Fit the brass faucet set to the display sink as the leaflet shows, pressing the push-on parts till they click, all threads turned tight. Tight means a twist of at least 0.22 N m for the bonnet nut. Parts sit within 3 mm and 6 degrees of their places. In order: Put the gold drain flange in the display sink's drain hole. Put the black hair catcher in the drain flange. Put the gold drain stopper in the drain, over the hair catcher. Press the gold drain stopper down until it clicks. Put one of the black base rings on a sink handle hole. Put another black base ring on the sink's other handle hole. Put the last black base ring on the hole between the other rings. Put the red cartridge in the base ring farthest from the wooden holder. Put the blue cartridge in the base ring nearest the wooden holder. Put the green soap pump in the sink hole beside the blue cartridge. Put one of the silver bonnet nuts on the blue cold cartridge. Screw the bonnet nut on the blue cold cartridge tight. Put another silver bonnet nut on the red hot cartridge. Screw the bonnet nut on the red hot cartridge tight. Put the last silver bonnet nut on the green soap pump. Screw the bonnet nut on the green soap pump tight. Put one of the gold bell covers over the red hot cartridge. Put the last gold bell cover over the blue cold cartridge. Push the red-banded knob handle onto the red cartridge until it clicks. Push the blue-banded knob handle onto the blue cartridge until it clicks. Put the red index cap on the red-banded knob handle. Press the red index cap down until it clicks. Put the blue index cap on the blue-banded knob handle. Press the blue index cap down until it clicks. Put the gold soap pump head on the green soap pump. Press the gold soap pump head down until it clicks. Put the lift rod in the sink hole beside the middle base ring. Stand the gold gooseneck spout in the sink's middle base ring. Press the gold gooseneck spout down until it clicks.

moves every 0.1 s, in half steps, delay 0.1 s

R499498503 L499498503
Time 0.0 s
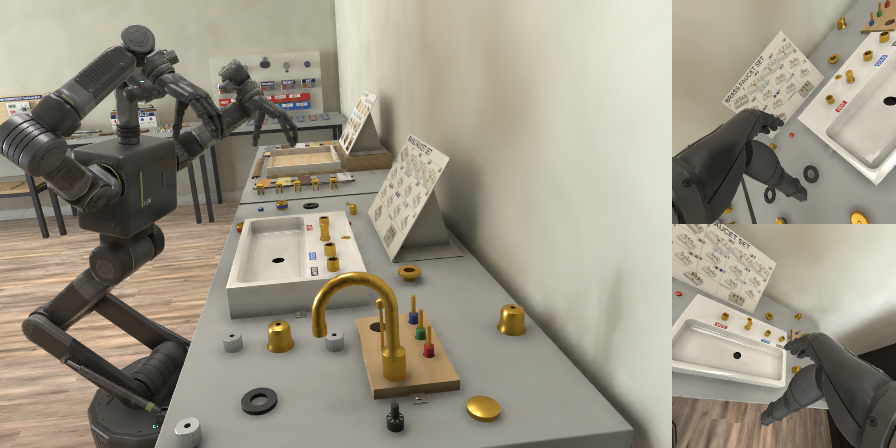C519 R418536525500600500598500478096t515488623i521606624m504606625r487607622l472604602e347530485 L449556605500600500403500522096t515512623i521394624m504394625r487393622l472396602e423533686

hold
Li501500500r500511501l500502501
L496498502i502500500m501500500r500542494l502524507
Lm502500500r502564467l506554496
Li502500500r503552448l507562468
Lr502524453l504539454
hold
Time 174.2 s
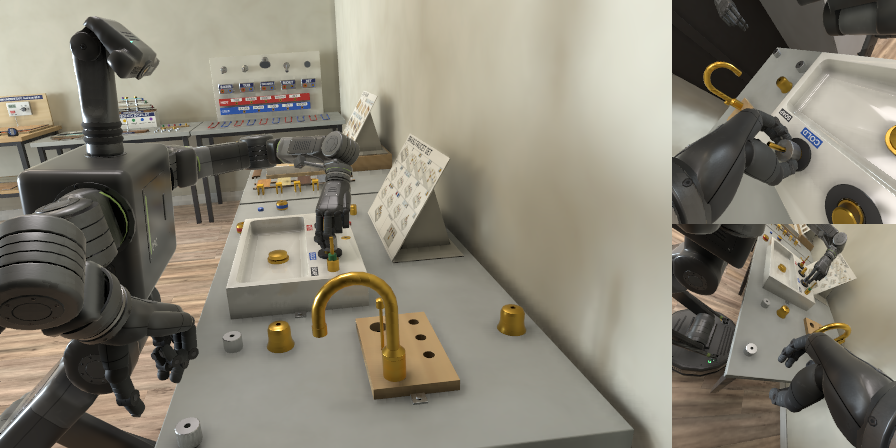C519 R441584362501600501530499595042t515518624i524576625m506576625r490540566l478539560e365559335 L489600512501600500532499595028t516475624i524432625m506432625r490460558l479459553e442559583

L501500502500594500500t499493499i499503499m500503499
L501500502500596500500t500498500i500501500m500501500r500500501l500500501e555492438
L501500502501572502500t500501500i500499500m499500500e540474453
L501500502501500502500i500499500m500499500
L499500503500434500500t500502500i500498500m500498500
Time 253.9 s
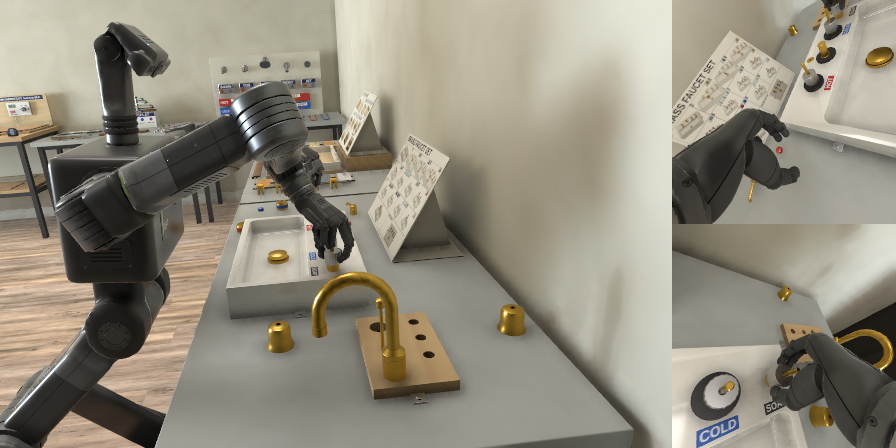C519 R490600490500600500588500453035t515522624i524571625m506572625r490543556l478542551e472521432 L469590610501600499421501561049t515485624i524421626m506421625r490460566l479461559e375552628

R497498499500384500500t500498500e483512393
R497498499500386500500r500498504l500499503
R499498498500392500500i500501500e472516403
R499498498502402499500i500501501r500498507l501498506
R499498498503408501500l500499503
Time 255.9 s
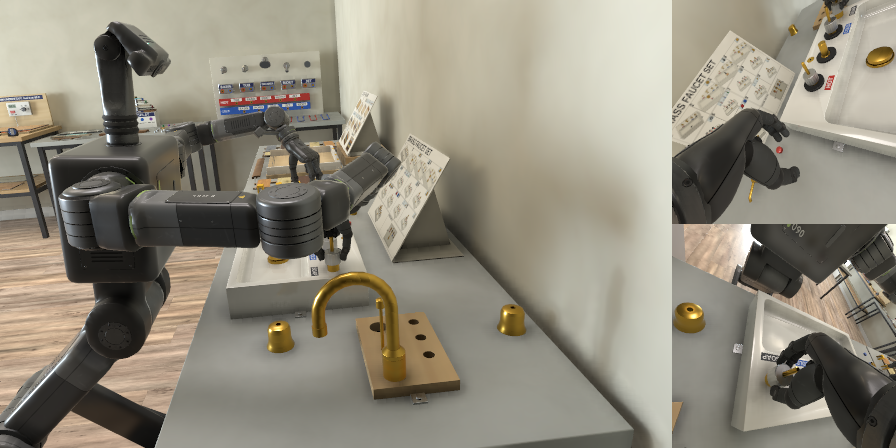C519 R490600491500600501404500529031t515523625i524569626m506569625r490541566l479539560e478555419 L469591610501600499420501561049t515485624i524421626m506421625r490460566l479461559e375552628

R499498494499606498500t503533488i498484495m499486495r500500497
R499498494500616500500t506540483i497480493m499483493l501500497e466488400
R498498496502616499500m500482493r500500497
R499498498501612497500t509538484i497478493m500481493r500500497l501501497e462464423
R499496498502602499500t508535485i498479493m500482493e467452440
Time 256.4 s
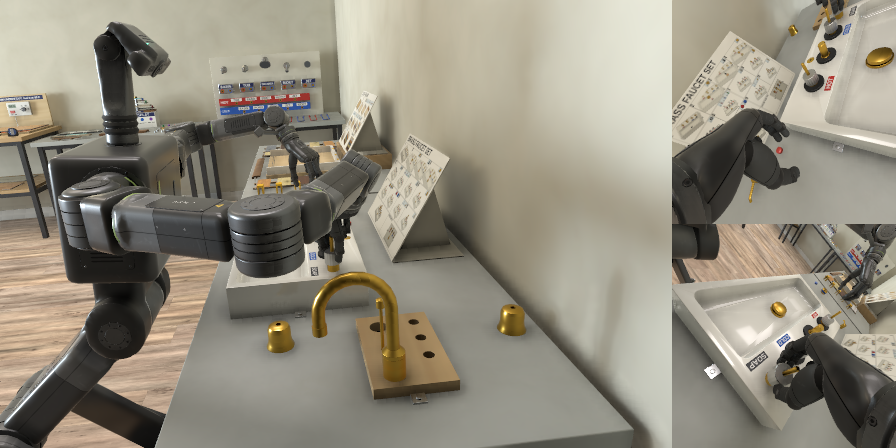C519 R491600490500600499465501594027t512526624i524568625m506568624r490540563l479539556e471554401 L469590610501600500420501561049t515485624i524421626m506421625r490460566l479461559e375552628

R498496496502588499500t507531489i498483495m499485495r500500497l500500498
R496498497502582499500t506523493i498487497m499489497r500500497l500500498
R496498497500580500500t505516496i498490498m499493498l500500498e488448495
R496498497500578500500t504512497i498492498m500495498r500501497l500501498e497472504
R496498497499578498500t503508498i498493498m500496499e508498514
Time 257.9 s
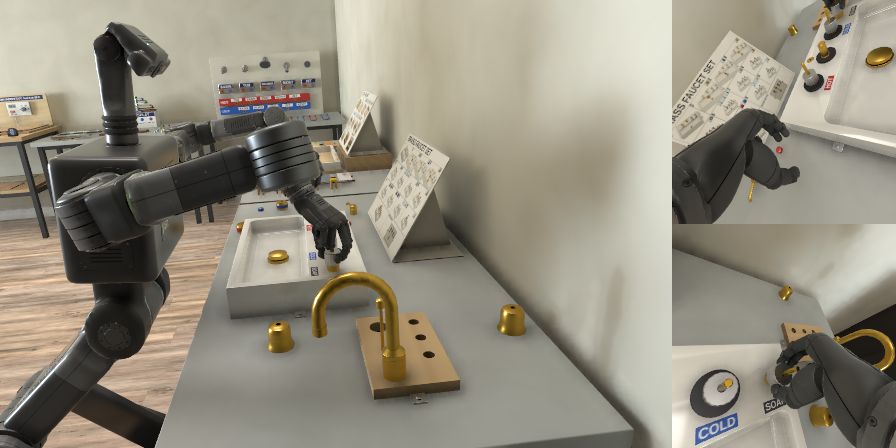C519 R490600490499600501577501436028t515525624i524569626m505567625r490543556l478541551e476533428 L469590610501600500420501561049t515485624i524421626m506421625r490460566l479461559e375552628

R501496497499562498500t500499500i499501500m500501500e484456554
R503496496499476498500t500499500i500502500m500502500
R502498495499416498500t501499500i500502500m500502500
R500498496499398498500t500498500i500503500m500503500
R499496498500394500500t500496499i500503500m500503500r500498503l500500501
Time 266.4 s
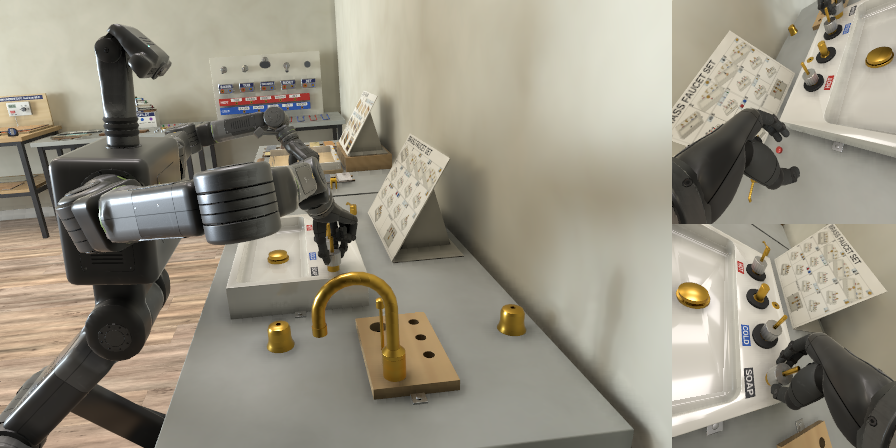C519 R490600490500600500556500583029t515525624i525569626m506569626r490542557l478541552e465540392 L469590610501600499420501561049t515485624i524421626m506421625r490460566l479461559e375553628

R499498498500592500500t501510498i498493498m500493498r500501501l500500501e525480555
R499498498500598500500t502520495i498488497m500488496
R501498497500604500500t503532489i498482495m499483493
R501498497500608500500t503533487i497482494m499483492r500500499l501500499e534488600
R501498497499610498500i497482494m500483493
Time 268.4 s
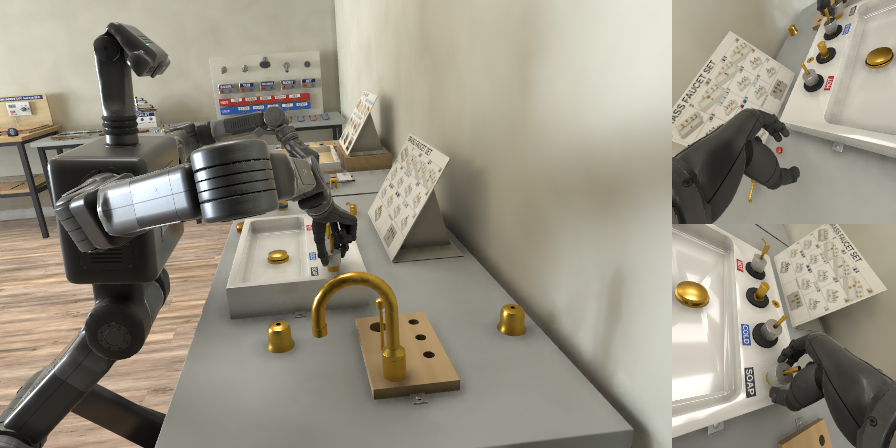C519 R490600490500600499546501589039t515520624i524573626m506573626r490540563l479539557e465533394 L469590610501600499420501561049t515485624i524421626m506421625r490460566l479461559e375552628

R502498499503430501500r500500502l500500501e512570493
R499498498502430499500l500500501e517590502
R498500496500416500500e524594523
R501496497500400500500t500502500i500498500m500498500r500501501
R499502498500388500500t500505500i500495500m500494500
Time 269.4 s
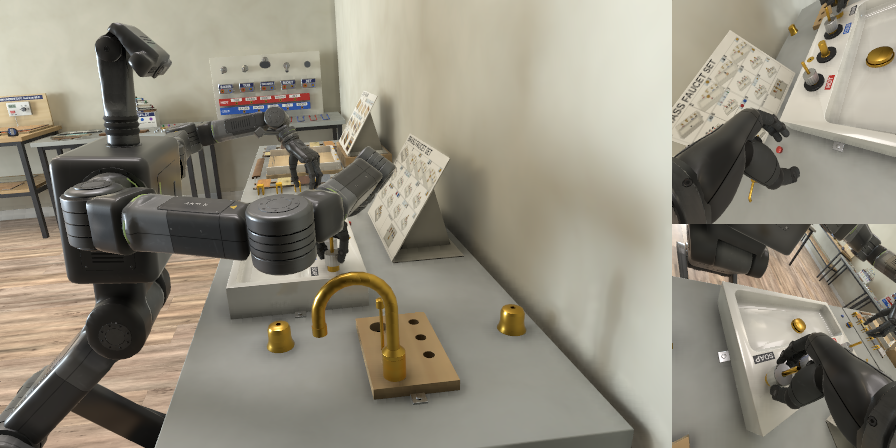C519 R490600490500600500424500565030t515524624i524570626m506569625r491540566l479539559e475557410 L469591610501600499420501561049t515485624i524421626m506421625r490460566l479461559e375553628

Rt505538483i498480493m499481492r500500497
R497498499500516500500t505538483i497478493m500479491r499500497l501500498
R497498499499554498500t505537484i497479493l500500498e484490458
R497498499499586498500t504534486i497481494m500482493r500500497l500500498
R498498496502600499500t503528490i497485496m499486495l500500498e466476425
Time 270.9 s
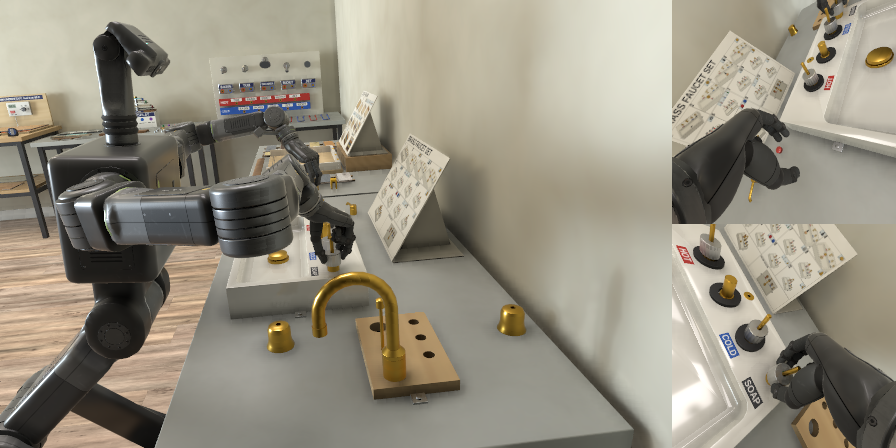C519 R490600490501600500585500553027t516526624i524568625m506568625r490543557l478541551e468545396 L469590610501600500420501561049t515485624i524421626m506421625r490460566l479461559e375552628

R501498497500602500500t502527491m500486495r500500499e537494594
R501498497500604500500t501518495i499490498m500491497e532488601
R501498497500604500500t500505499i500498500m500498500e522462602
R500498496499576498500t500500499i500501500m500501500r500500501e510460577
R500498496499500498500t500499500i499502500m500502500
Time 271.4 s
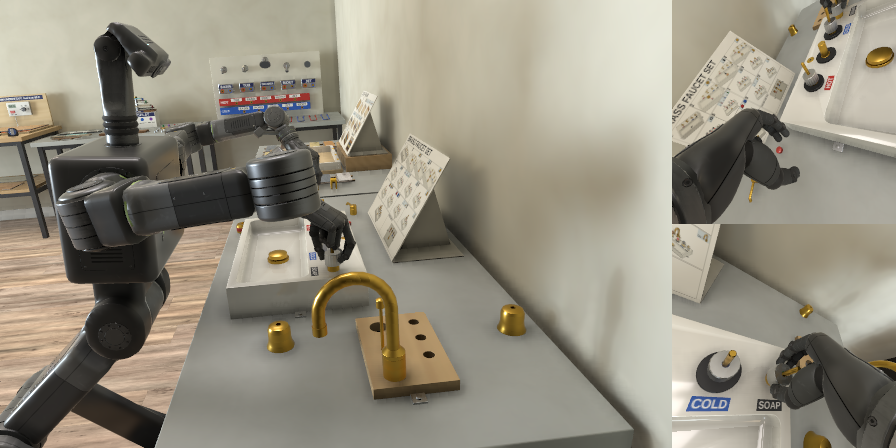C519 R490600491500600500594500467029t516524624i524569626m506568626r490543556l478541551e477542419 L469590610501600500420501561049t515485624i524421626m506421625r490460566l479461559e375553628

R500500496500428500500t500499500i499503500m500502500e484490438
R500498496501392502500t500499500i500503500m500503500
R498498496500386500500t500498500i500503500m500504500r500500499
R499498498500390500500t500498500e463510404
R498498501500394500500r500499501l500499501
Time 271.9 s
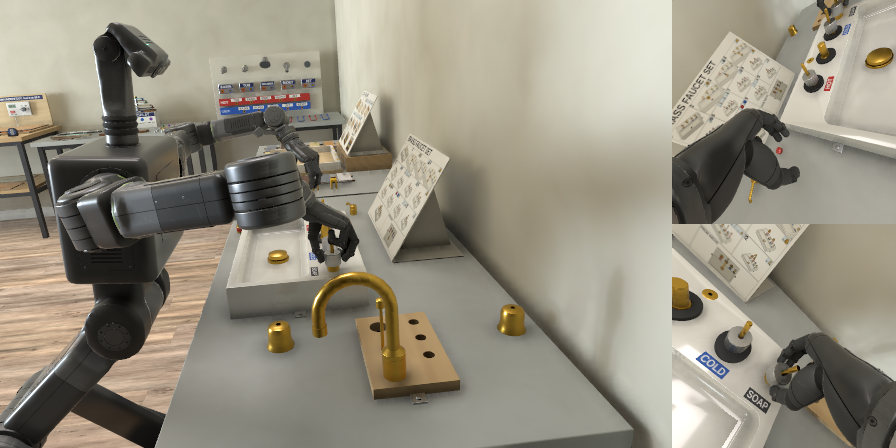C519 R490601490500600499594500533036t516522624i524573626m506573626r490543557l478541551e472540405 L469590610501600500421501561049t515485624i524421626m506421625r490460566l479461559e375553628

R500496500502402499500t499499500i500501500r500499504
R499496498503412501500l501498505
R499496498503418501500r500497504l500500504
R500496500503422501500m501500500r500498504l501499503
R502498499502424499500l500500502
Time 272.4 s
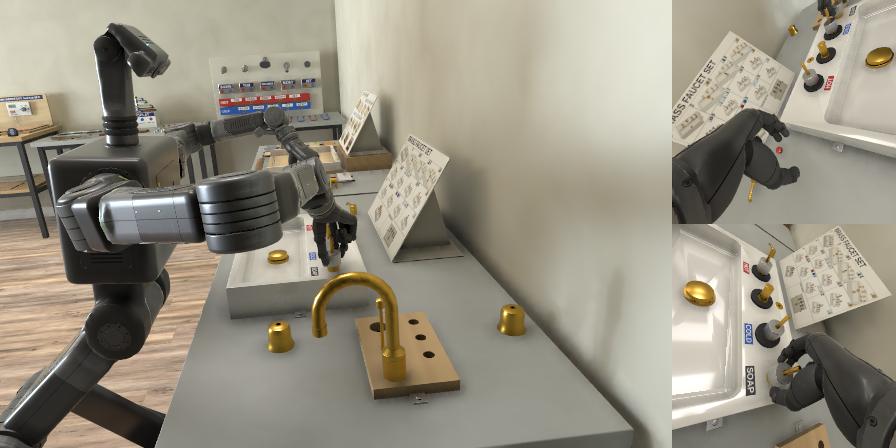C519 R490600490500600499540501592038t515520624i524574626m506574626r490540561l478540556e466542392 L469590610501600499420501561049t515485624i524421626m506421625r490460566l479461559e375553628

R502498499502418499500r500500502e514564513
R499498498500408500500r500500502l500500502e523586530
R498500496500400500500
R499500498500392500500l501500502
R500498500500388500500r500501501
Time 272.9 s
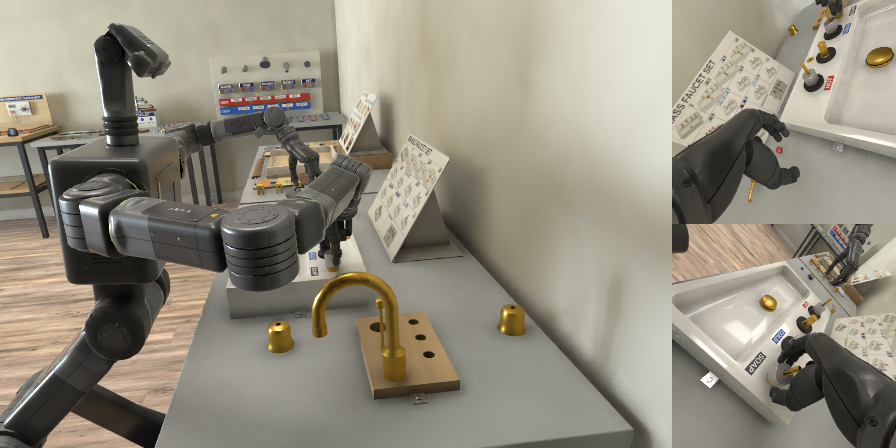C519 R490600490501600500463501593038t515520624i524574626m507574626r490539565l478539558e470557397 L469590610501600500421501561049t515485624i524421626m506421625r490460566l479461559e375553628

R498498501500386500500r500501501e536500599
R499498498500386500500t500504500i500495500m500495500e530482602
R499498498499386498500t500505500i500494500m500494500
R498498496497414499500i500494500m500494500e515470578
R500498496497494499500t500502499i500498499m500498499e501470506
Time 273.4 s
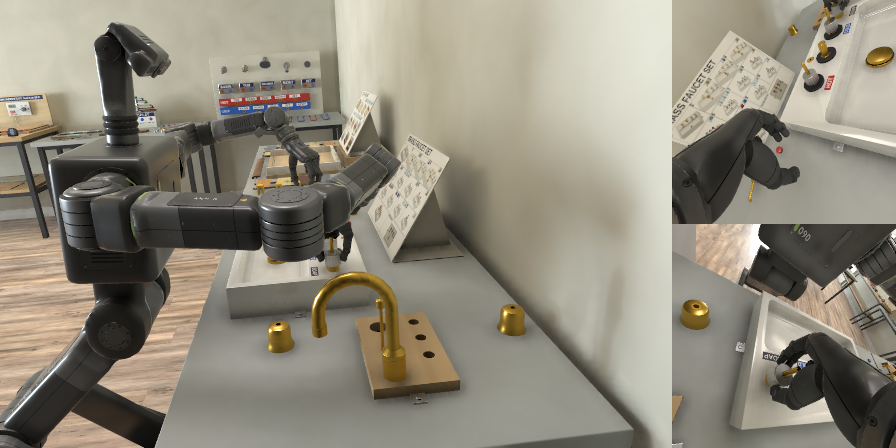C519 R490600491500600501402499519032t516522625i524569626m507569626r490540566l479540559e478557421 L469591610501600500420501561049t515485624i524421626m506421625r490460566l479461559e375553628

R500498496498570496500t501518496i499492498m499492497r500500498l500500499e490484440
R499500494501608497500t502533488i498485495m499485493r500500497l500500497
R500500496502614499500t505539483i497480493m499480491e471496402
R499498498500614500500r500500497
R499498498500612500500t506538484i497479493m499479491r500500497l501501498e463474415
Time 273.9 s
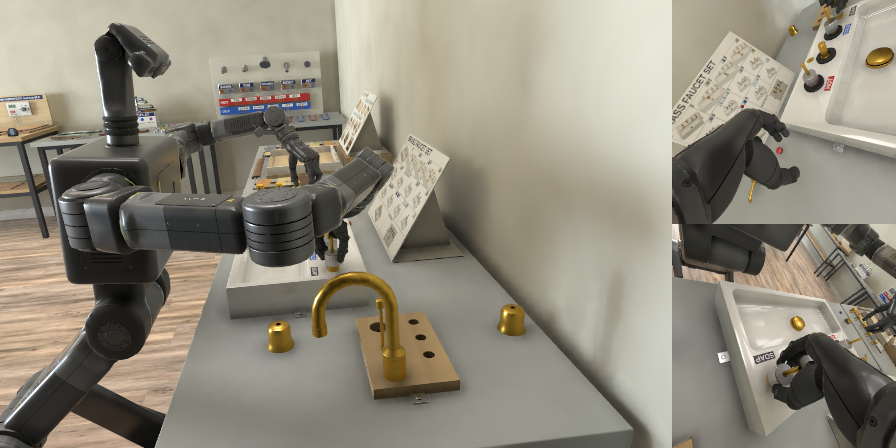C519 R490601490500600500434501575027t514527624i524568625m506568625r490540563l479540557e475554409 L469590610501600500420501561049t515485624i524421626m506421625r490460566l479461559e375553628

R499498498502606499500l501501498
R499498498501598497500r500500497l501501498e468444449
R501498497502588499500t506538483l500500498
R501498497502580499500r500501497l500500498
R499498498502572499500
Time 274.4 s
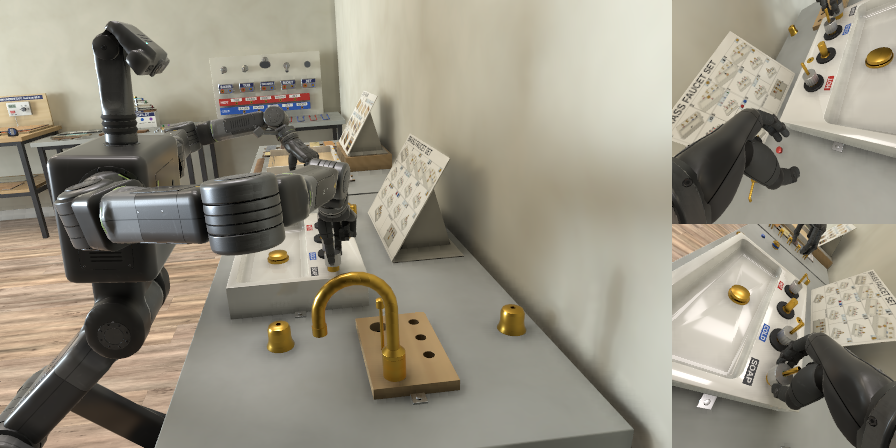C519 R490601490500600499516501599026t515526624i524568625m505567625r490540559l479541554e466543393 L469590610501600499420501561049t515485624i524421626m506421625r490460566l479461559e375552628

R498500496500574500500r500501498l500501498e500496500
R499500498500580500500e511520512
R501498497502584499500
R501498497502596499500r499501499
R501500497500602500500
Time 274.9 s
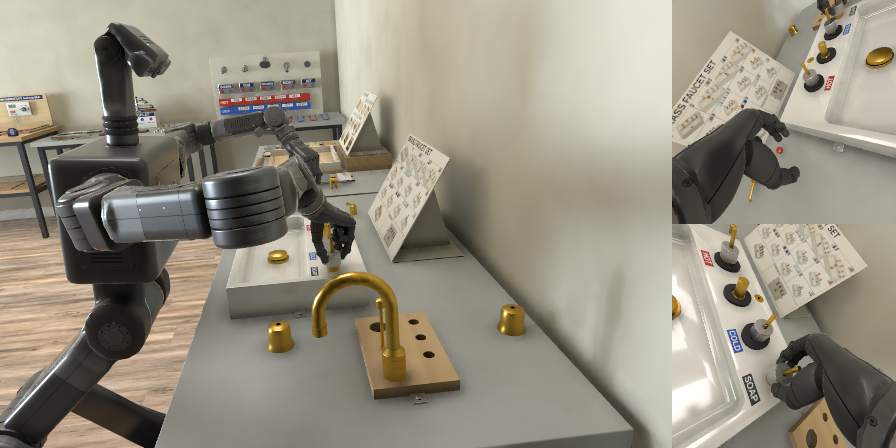C519 R490601490500600500576500565026t516527624i524568625m505567625r490541557l478542552e467542394 L469590610501600500420501561049t515485624i524421626m506421625r490460566l479461559e375553628

R501498497500610500500
R501498497500612500500t503531488i497482494m501484494r500501499l500500499e537488605
R501500497500616500500t502512497i499493498m500494498r500501500l500500499e531486615
R502498495499608498500t504500500i500501500m499500500r500499500l500500501e521484605
R498498496500458500500t507499500i499503500m499500499r500499501l500500501e491506462
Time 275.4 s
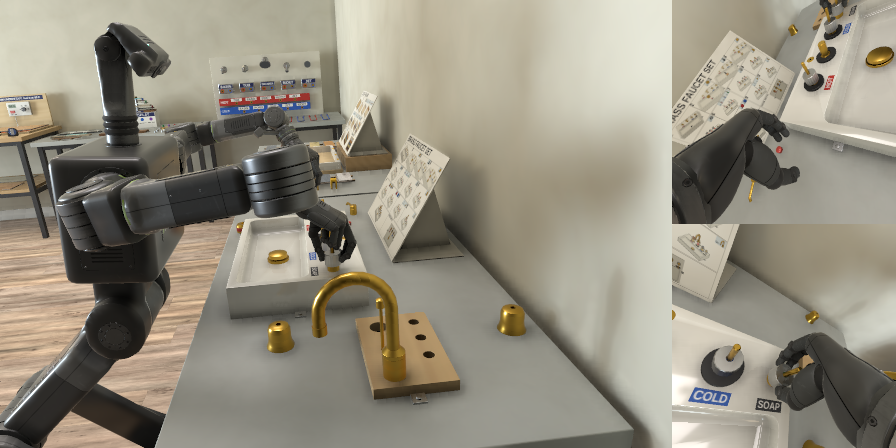C519 R490601491500600500596500473027t508525623i525567625m505568625r490542556l478542551e476540417 L469590610501600499420501561049t515485624i524421626m506421625r490460566l479461559e375553628

R498498501t508499500i499503500m500502500
Rt503499500i500503500m500502500
Rt500496500i500505500m500505500r500500501
Rt500495500i500506500m501505500r500498503l501499503
Rt500497500i499503500m501502500r500499506l500499503
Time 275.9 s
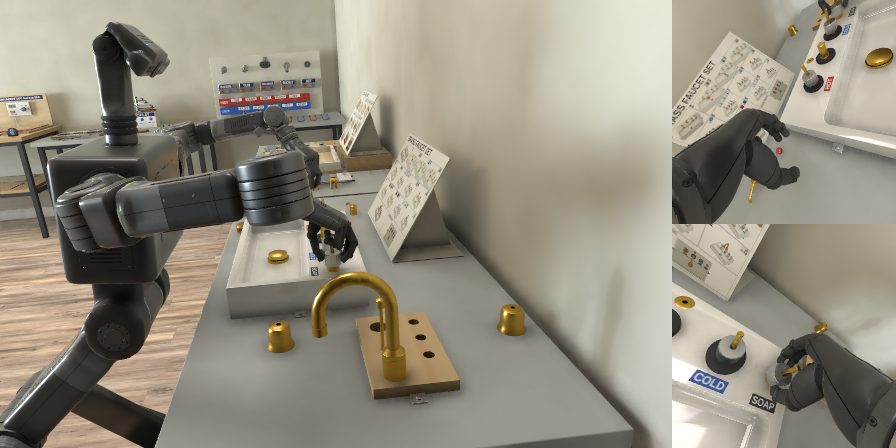C519 R490601491500600501600500502036t516521624i524573625m504572625r490541557l478542552e475540412 L469590610501600500421501561049t515485624i524421626m506421625r490460566l479461559e375552628

R500498500i499500500l501498505
R499498498500484500500m501500500r500500503
R499498498500454500500r500500502l500500502
R498498496500432500500r500500502l500500502
R500498496500424500500r500500502e474508436
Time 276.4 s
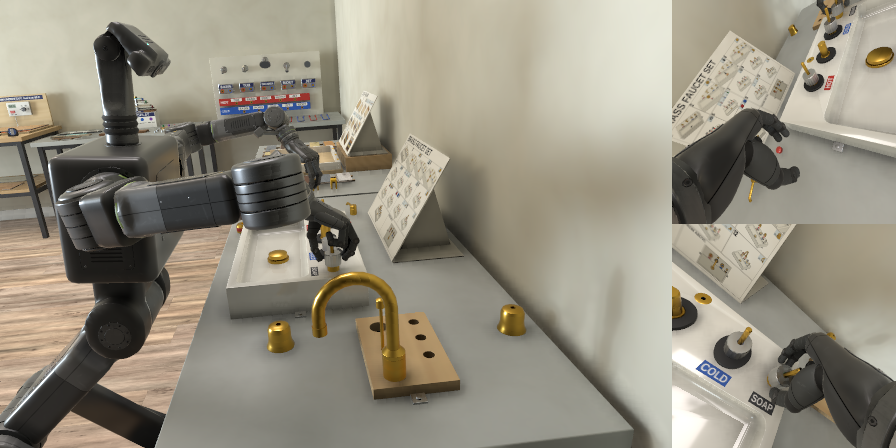C519 R490601491500600500597500522040t516519624i523574625m506574625r490540563l478540557e473541408 L469590610501600499420501561049t515485624i524421626m506421625r490460566l479461559e375552628

R499498498502440499500r500500502l501499502
R500496500502468499500
hold
hold
Rt499504500i500496500m500496500
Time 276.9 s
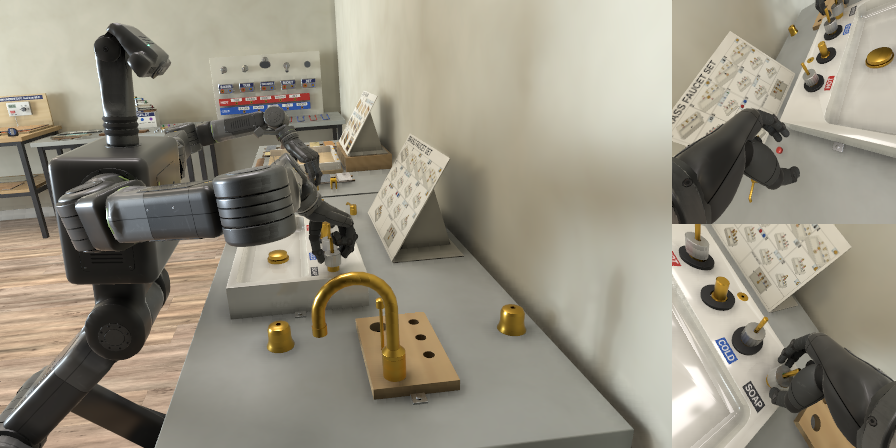C519 R490600491500600500584500554040t516519624i523574625m506574625r490540566l479539559e469542398 L469590610501600499421501561049t515485624i524421626m506421625r490460566l479461559e375553628

hold
Ri500496500m500496500
Rt500498500i500496500m500496500
Ri500496500m500496500
Ri500496500m500501500
Ri500496500m500501500
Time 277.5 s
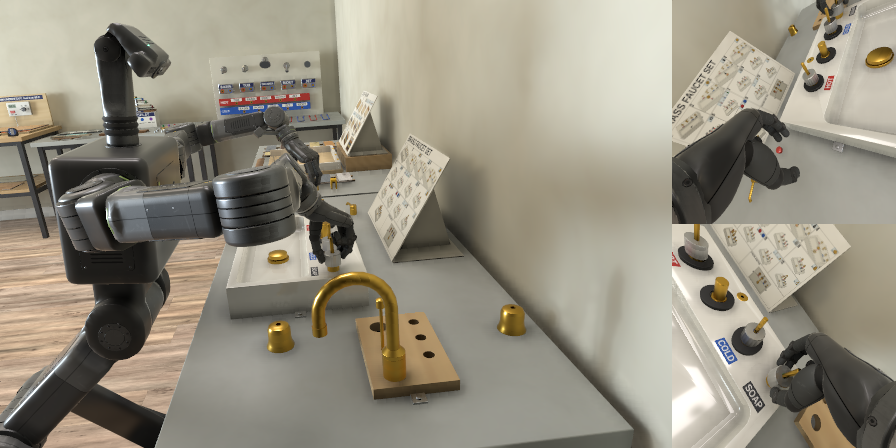C519 R490600491500600500584500554033t515520624i523567625m506569625r490540566l479539559e469542398 L469590610501600499420501561049t515485624i524421626m506421625r490460566l479461559e375553628

Rt500501500i500501500m500499500
Rt501516497i499494498m500491497r500500499l500500499
Rt503531491i498486495m499484494r500500497l500500497
Rt503534488i498483494m499483493l501500497
Rt503526492i498487496m499486495r500500497
R501498497t504530490i498485495m500484494r500500497l501501497
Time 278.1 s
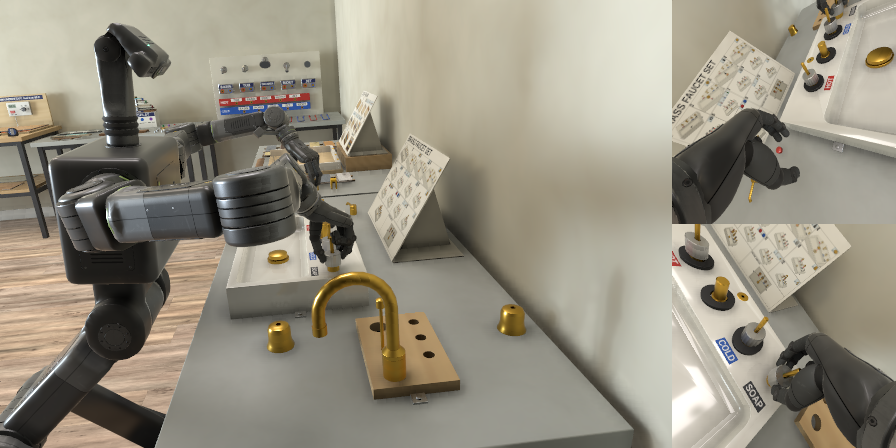C519 R490600491500600500584500554027t514524623i524565625m506567625r490540563l479539557e469543398 L469590610501600500420501561049t515485624i524421626m506421625r490460566l479461559e375553628

Rt504533488i498483495m500483493
Rt505537485i498481494m500481492r500500497
Rr500501497l500500498
Rl500500498
Rr500501498
hold
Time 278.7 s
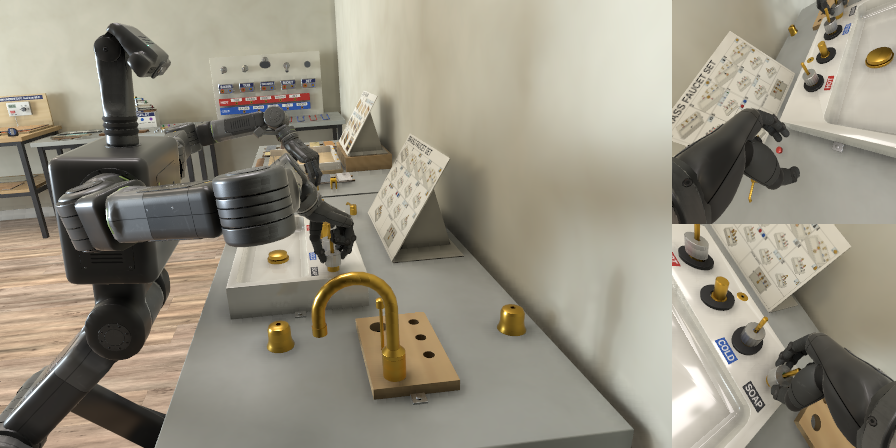C519 R490600491500600500584500554027t515524624i525564625m506567625r490541558l479540553e469543398 L469590610501600500420501561049t515485624i524421626m506421625r490460566l479461559e375553628

Rr500501498l500501499
hold
hold
R502500499i496482493r499501499l500501499
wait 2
R501500497500512500500
R501500497500524500500
R501500497500530500500
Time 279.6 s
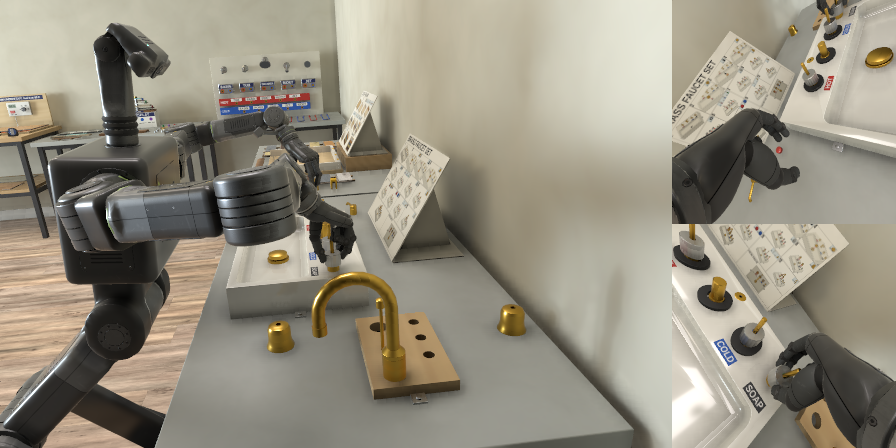C519 R490600491500600500587500550027t514524624i524564625m506567625r490542556l478542551e470543399 L469590610501600500420501561049t515485624i524421626m506421625r490460566l479461559e375553628

R501500497500530500500e510488526
R503500496500530500500t508538484m499480491r500501500
R502500495500530500500
R502500492500530500500i497485494
R502500492498530501500
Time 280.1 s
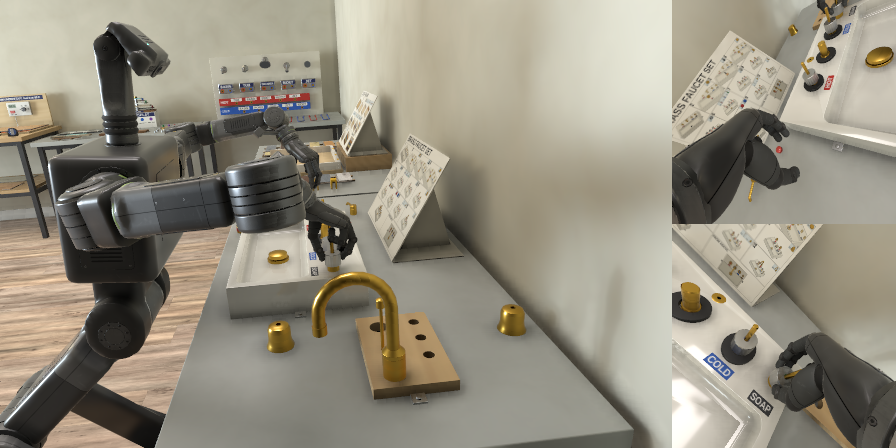C519 R490600492500600501596500527025t514525623i524562624m507568625r490543556l478542551e472541405 L469590610501600499420501561049t515485624i524421626m506421625r490460566l479461559e375552628

R502500492498526501500
R501500490498518501500
R500498496500494500500
Rt511536485m498478490
hold
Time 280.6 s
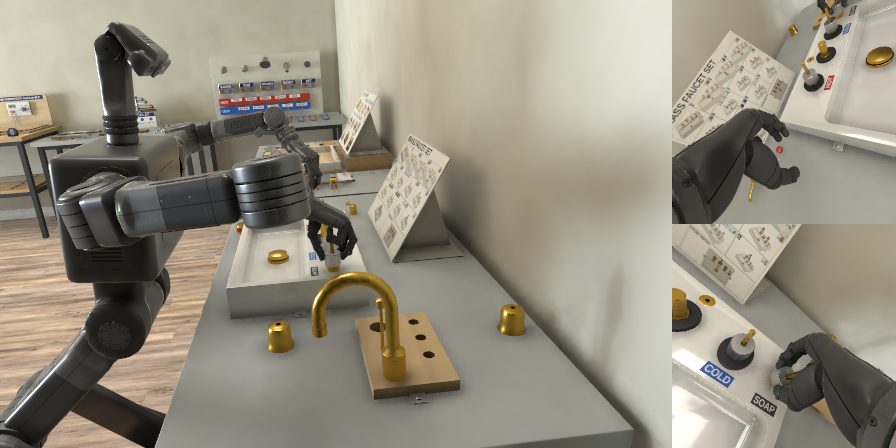C519 R490600492500600500598500519025t512525623i523562624m507568625r490543556l478542551e474541409 L469590610501600499421501561049t515485624i524421626m506421625r490460566l479461559e375552628

hold
R500498496500502500500
R499498498500500500500
hold
hold
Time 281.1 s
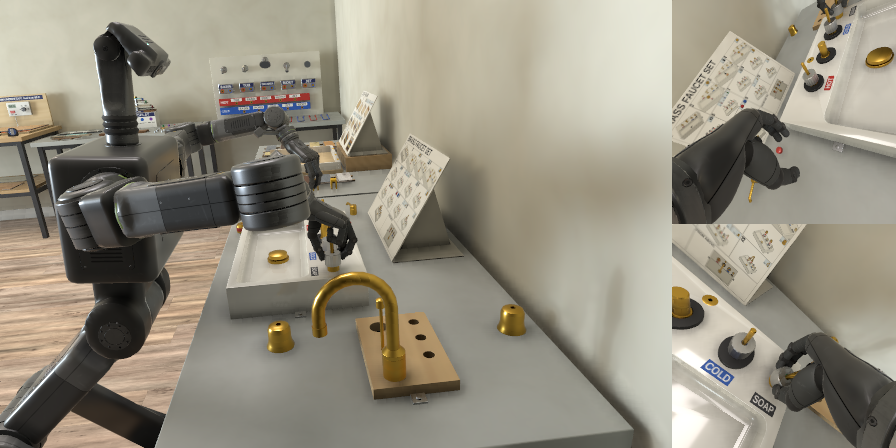C519 R490600492500600501598500520025t513525623i523562624m507568625r490543556l478542551e473541408 L469590610501600499421501561049t515485624i524421626m506421625r490460566l479461559e375552628

hold
Rt507525492i498491497m498485494
Rt502506499i500498499m500496499
Rt500499500i500501500m500501500
Rt500499500i500501500m501501500
Rt500499500i500502500m500502500
Rt500498500i500502500m500502500
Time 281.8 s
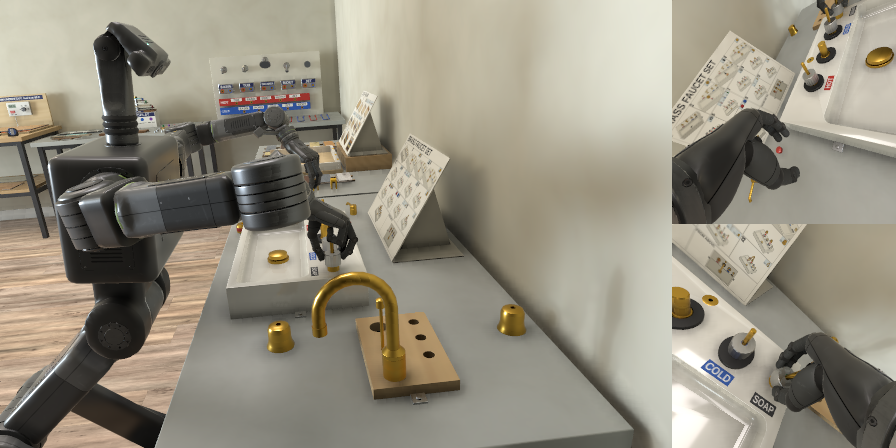C519 R490600493500600501598500520029t513523624i524563624m507570625r490543556l478542551e473541408 L469590610501600499420501561049t515485624i524421626m506421625r490460566l479461559e375552628

Rt501494500i500508501m500506500r500499502l500499501
Rt502492500i500514501m500508500r500500504l501497503
Rt502495501i500511501m499505500r500499503l501498505
Rr500498506 L499498498
Rr500498505l500500502
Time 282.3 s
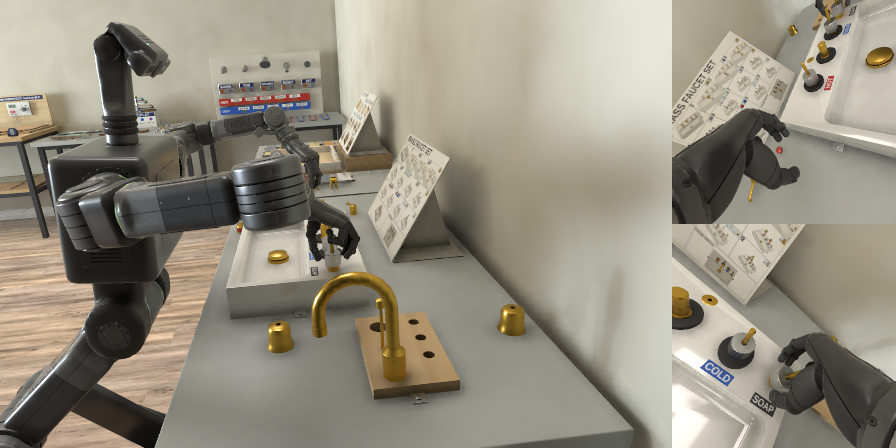C519 R490600492500600500598500519047t515515624i524577625m507578625r490542560l479539554e474541408 L469590610501600500421501561049t515485624i524421626m506421625r490460566l479461559e375552628

Rt500501500l500501503
Rr500500502
Rr500500502l500500503
hold
hold
R502498487t500504500i500497500m500496500
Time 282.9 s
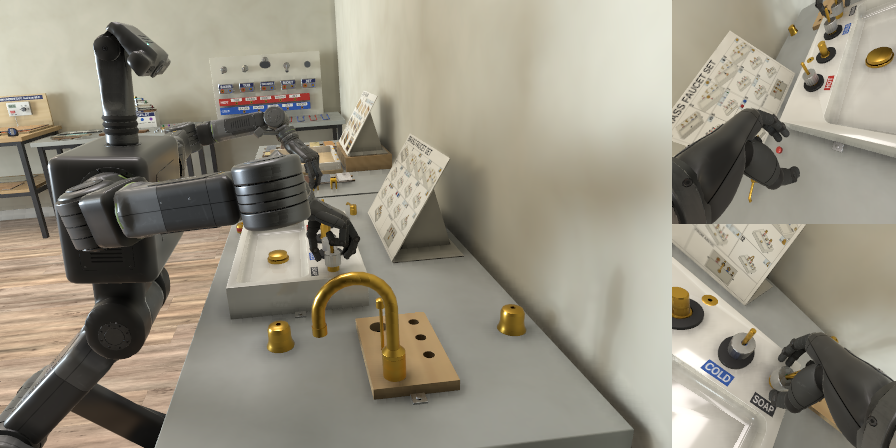C519 R490600492500600501598500520046t515516624i524577625m506578625r490540565l478539559e474541408 L469590610501600499420501561049t515485624i524421626m506421625r490460566l479461559e375552628

R505500479500498500500t501510499i499495499m500495499l501500500
R504500482500478500500t500502500i500498500m500498500l501500501
R501500493500456500500t501510498i500495499m500495499l501500500
R501498497500444500500t500498500i500500501m500500501
R499498498500446500500e481500460
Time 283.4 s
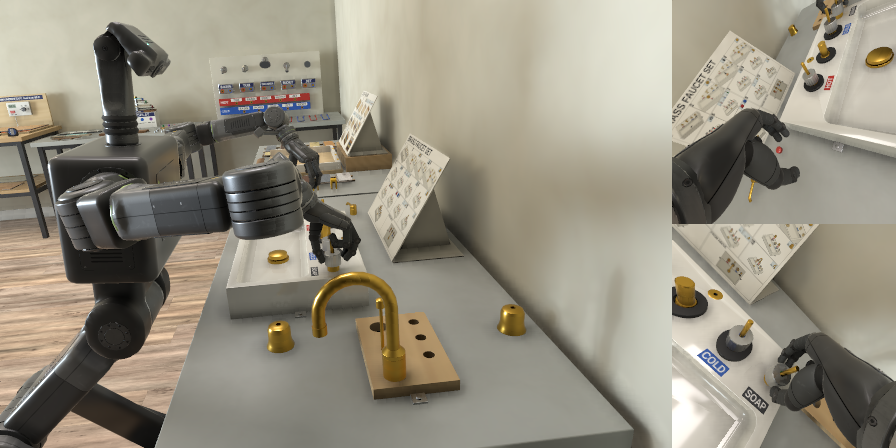C519 R491601490500600500594500534037t515521624i524573625m506574625r490540566l479539559e471542402 L469590610501600499420501561049t515485624i524421626m506421625r490460566l479461559e375552628

R501496497502466499500t499496501
R499498498i500501500m500501500
hold
R499498498500500500500t500503500i500495500m500496500
R499498498t500506500i500494500m500494500
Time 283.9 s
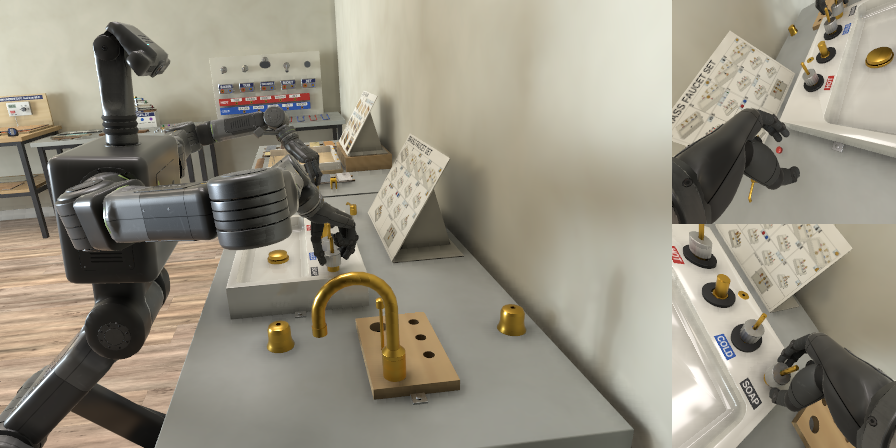C519 R491600490500600500582500557040t515519625i523574626m506574626r490540566l479539559e468543396 L469590610501600499420501561049t515485624i524421626m506421625r490460566l479461559e375552628

Rt500506500i500494500
Rt500505500i500498500m500494500
Rt500500499m500494500
Ri500499499m500494499
Rt501517496i499490497m500493497r500500499
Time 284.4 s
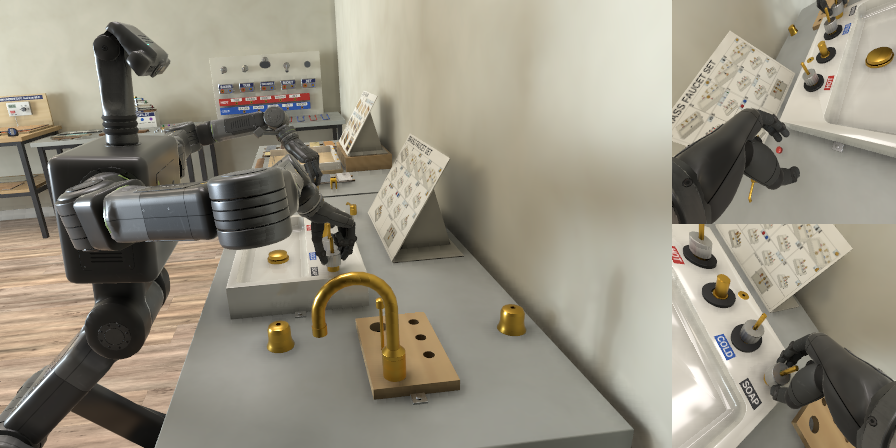C519 R491600490500600500582500557030t515523625i524570626m506566626r490540566l479539559e468543396 L469590610501600499420501561049t515485624i524421626m506421625r490460566l479461559e375552628

Rt503533490i498482495m499487494r500500497l500500498
Rt505543481i497477492m499481490
Rt504536486i498480494m499484492r500500497l501500497
Rt504536485i498479493r500500497
Rt504537485m499483492l501501498
Rt505540482i496477492m499482491r500500497l500500498
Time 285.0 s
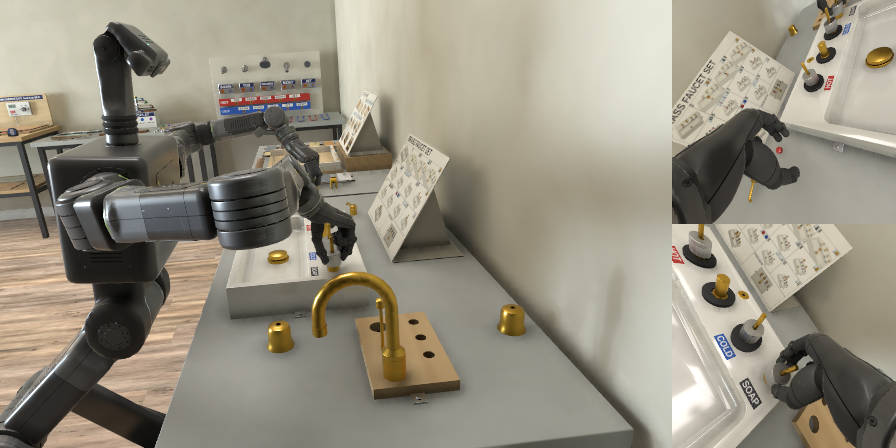C519 R491600490500600500582500557026t515526624i525568625m506565625r490540561l479540556e468543396 L469590610501600500421501561049t515485624i524421626m506421625r490460566l479461559e375552628

Rt505541482l500500498
Rm500482491r500501497l500500498
Rl500501498
R499498498500506500500
R499498498500516500500r500501498l500501498
R499498498500526500500
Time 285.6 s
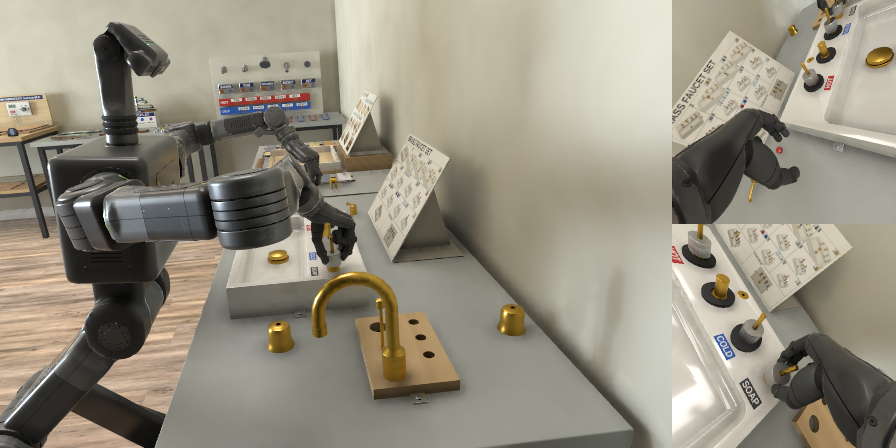C519 R491600490500600500583500556026t515526624i523568625m506565625r490541558l479541553e468543396 L469590610501600500420501561049t515485624i524421626m506421625r490460566l479461559e375552628

R499498498500530500500
R499498498500530500500r499501499l500501499
R499498498500528500500
R499498498500528500500t511540482r499502499
R501498497500530500500
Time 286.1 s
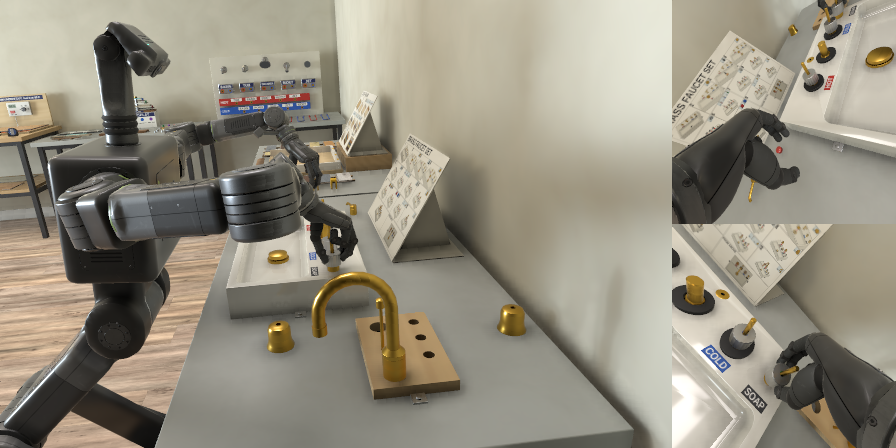C519 R491600490500600500594500534025t509526624i524567625m506565625r490542556l478542551e471542402 L469590610501600499420501561049t515485624i524421626m506421625r490460566l479461559e375552628

R501498497500530500500e511492533
R499498498500530500500t514540482i497478492
R499498498498526501500
R499498498498518501500t518540482i496478492
R498498501500512500500
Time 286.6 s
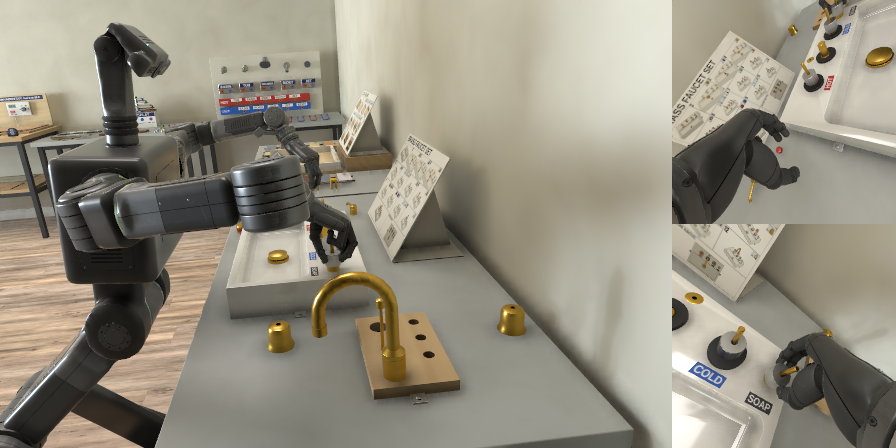C519 R491601489500600500600500509022t507528623i525567625m506563624r489543556l478542550e473541408 L469590610501600500421501561049t515485624i524421626m506421625r490460566l479461559e375553628

R498498505502510499500
R499496507502508499500t516539482i497476491m500488495
R499498507500508500500
R500498509501506502500
hold
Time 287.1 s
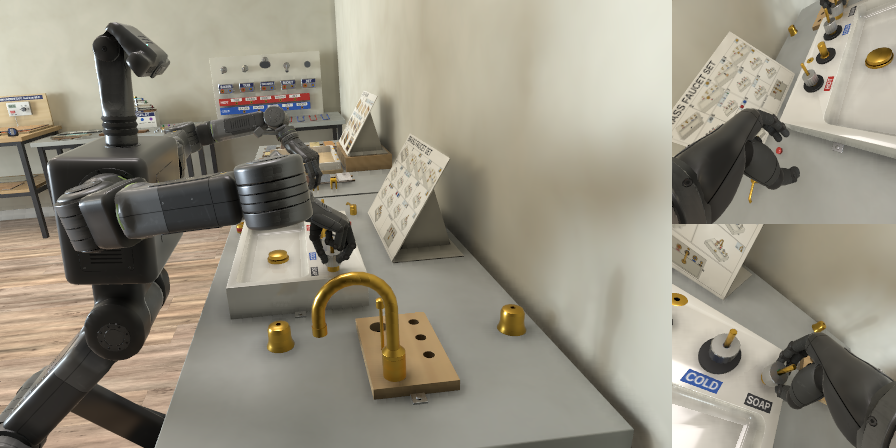C519 R491601488500600500600500500019t510529623i525567625m506559623r489543556l478542550e474541411 L469590610501600500421501561049t515485624i524421626m506421625r490460566l479461559e375553628

Rt517539481m499490495
R499498510502500499500
hold
Rt518539480i495475490
R500498500500500500500
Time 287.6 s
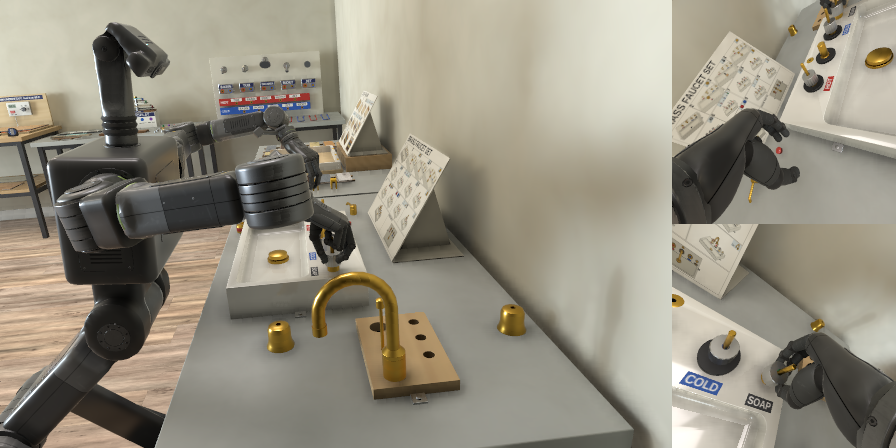C519 R491601488500600500600500498019t510529623i526567625m505559623r489543556l478542550e475541411 L469590610501600500420501561049t515485624i524421626m506421625r490460566l479461559e375553628

hold
Rt518538481i494473489m500493497
R501498506m500497499
Rt516533485i494475491
Rt507515496i497490498m500499500
Rt499500500i501500500m500501500
Rt500499500i501501500
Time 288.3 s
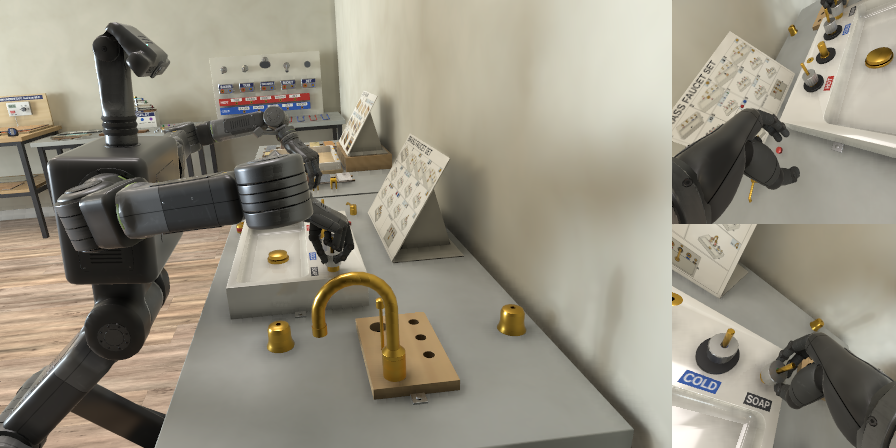C519 R491601488500600499600500497017t512529623i526568626m505555622r489543556l478542550e474541411 L469590610501600500420501561049t515485624i524421626m506421625r490460566l479461559e375553628

Rt501499500i500502500m500502500
Rt501499500i500502500m500503500
Rt502497499i500504499m500506500
Rt504490500i499509499m501516502r500499502l500499501
Rt506488501i498509500m501521503r500498506l501498505
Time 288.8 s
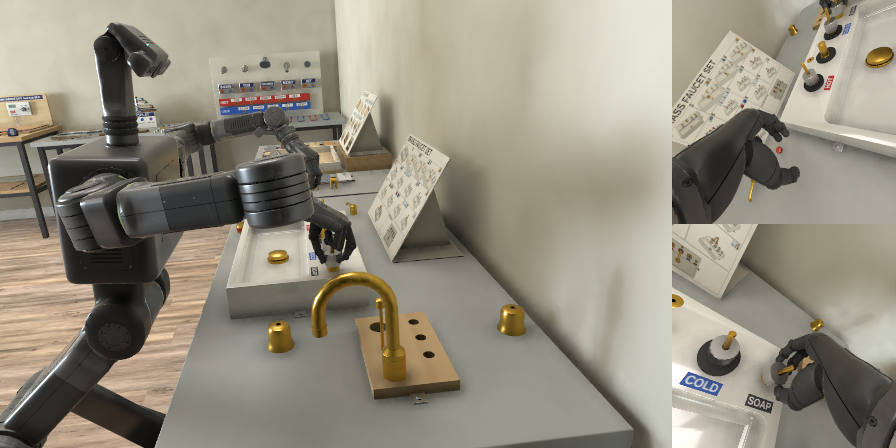C519 R491601489500600499600500497027t510524623i527572625m505561622r489543556l478542550e475541411 L469590610501600499420501561049t515485624i524421626m506421625r490460566l479461559e375553628

Rt506489501i498504501m501518503r500498504l501497505
Rt502497500i498500500m501507501r500498506l501498506
Rt500501500m500500501r500499505l500500503
Rm500497500r500499505l500500503
Rr500500502
